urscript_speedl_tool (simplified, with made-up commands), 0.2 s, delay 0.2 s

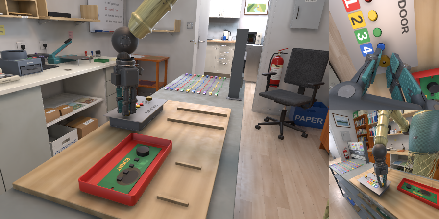R -126 277 761, -1 100 0, 64 1 -77, 21. Camera 367, 1 34 94, 100 -3 0

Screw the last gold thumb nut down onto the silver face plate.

speedl(in_tool([0.001, 0.002, -0.008, 0.00, 0.00, -0.07]), a=5)
rq_move(171)
